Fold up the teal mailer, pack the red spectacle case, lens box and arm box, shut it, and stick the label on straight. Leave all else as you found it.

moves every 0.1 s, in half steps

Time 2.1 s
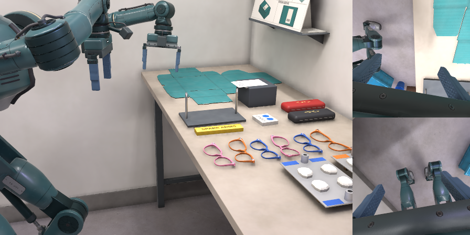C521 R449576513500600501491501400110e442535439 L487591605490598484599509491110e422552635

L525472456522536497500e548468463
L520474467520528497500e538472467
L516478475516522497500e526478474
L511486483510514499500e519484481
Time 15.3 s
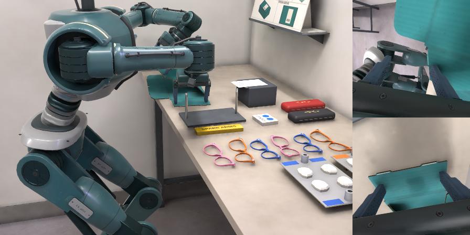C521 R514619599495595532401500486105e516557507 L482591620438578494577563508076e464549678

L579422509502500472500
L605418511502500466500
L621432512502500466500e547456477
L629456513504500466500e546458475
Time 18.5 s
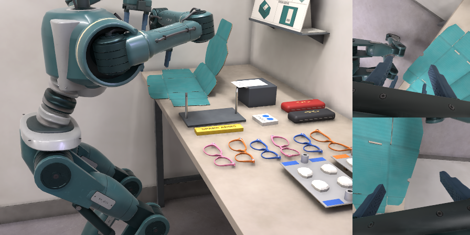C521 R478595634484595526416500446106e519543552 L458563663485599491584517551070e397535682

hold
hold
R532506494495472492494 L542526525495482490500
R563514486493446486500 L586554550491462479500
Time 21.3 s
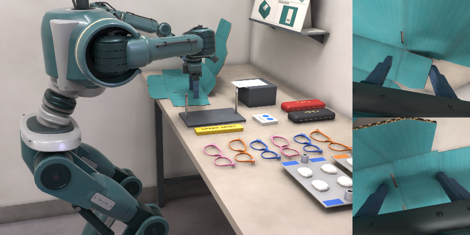C521 R518620626501600501511501401099e521556551 L518612695560579487500516599071e417547685

L473482424
L492492410
L510504413e502502500
L525514422e524504500
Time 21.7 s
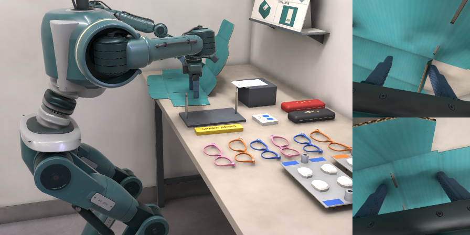C521 R518620626501600501511501401099e521556551 L517611677560579486501517599070e412546685

L536526441e546500499
L540530461e548502499
L525524480e534500498
Le508500499
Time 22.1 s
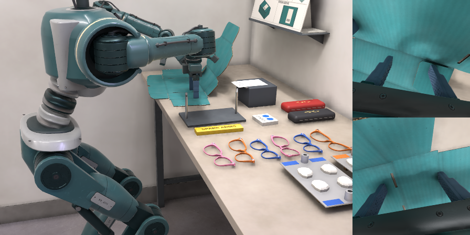C521 R518620626500600501511501401099e521555551 L523616669560579486501517599070e421546685

hold
L498498504
L475482520
L450462537
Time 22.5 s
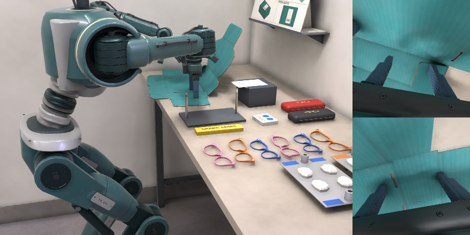C521 R518620626500600501511501401099e521555551 L519613672560579486501517599070e418547685

L435454548
L433456545502504502500
L435464512513524507500
L438478474523546513500
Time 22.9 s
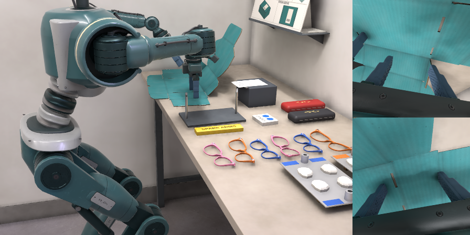C521 R518620626500600501511501401099e521555551 L505603677555582484513511599070e401549685

L441488454527558516500
L443492450529562518500
L445498450531562518500
R498526498 L447504449531564518500e506488500
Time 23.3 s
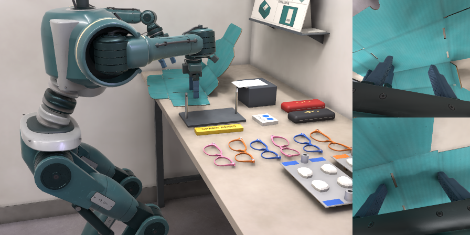C521 R518620626500600501511501401099e521555551 L492602666536591482555495583070e398549684

R496526498498498500500 L449512449529564520500e512484501
R494526498 L453522451529562520500e520486503
R492528499498496502500 L457536455529562518500e528488502
R490528499498494502500 L461550456529562518500
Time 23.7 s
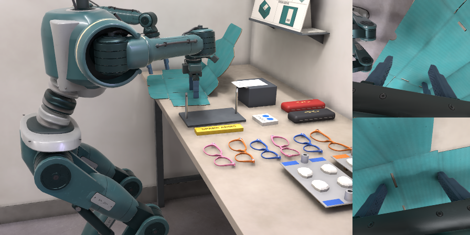C521 R518620626501600501511501401099e521556551 L482607655516598491588490546070e401546684

R488530497 L467570462527556516500
R486530497498492502500 L474582470521546513500
L485566483511526507500
L496542494
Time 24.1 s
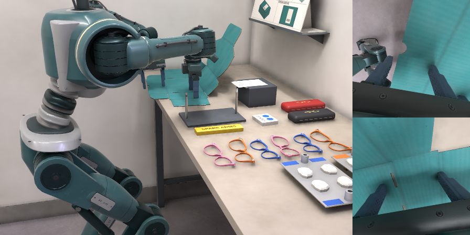C521 R517620626501600501512501401099e521556551 L477622649507600501598493518070e410546685

L502520500500500500500
hold
hold
R488536499 L502502502
R488540497 L506498502
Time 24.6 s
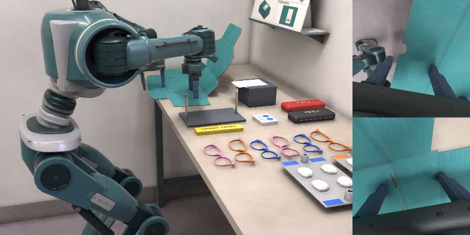C521 R517620626501600501513501401099e521556551 L477622649508600502598492518070e410546685

R488542497 L518498501
L524500502496500500500
L516500503478500497500
L514496503463502492500
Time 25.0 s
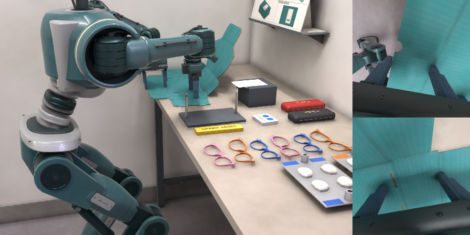C521 R517620626501600501513501401099e521556551 L479622649507600494598494518072e411546685

L512498501476514494500
L512500497504524498500
L510502497548518503500
L510500501578506503500
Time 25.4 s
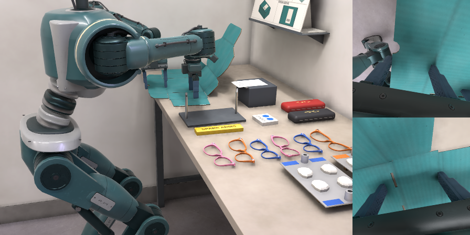C521 R517620626501600501513501401099e521556551 L479622648506599491600495507072e414545685

L512496505550486499500
L511496509510474495500
L511486509491482485500
L513476507488496473500
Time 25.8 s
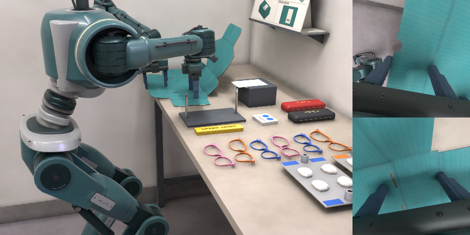C521 R517620626501600501513501401099e521556551 L479620649506598519598491516072e421543685

L515468507486502467500
L518460507486502469500
L533450508485500481500
L547446509486500495500e506478498
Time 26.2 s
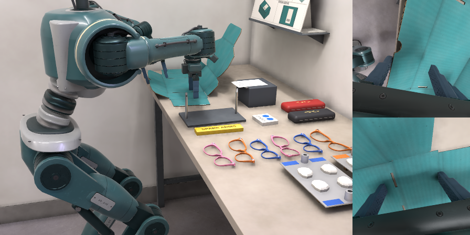C521 R517620626501600501513501401100e521556551 L481612649524597508595475517072e406546685

L565456512491500511500
L579472513493500520500
L589490512
L587508510500500498500
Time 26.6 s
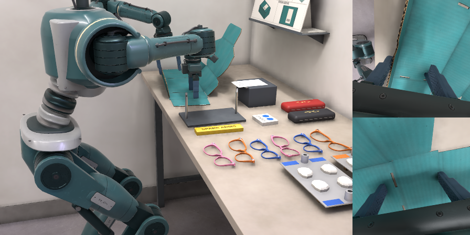C521 R517620626501600501513501401100e521555551 L497605651514599503597486518071e423538684

L577522509501500492500
L563528508501498490500e542502491
L538520505499498492500e522500495
L511506509
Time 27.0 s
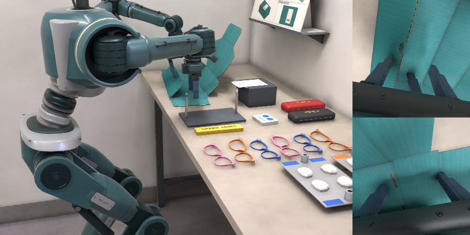C521 R517620626501600501513501401100e521555551 L509609653518598504597482518071e433538682

L468486528500502502500
L430474557498502506500
L424480585498504504500
L439492604500506502500
